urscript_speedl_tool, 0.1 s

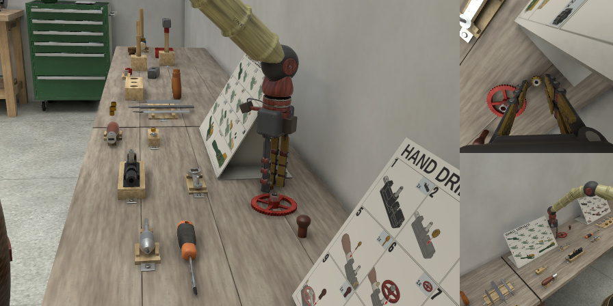R 116 453 1075, 0 100 0, 54 0 84, 39. Base. Camera 1255, 1 34 94, 100 -4 0

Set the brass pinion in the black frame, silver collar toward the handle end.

speedl(in_tool([-0.002, 0.000, 0.005, 0.00, 0.00, 0.00]), a=5)
rq_move(210)
set_base([0.000, 0.000, 0.00])
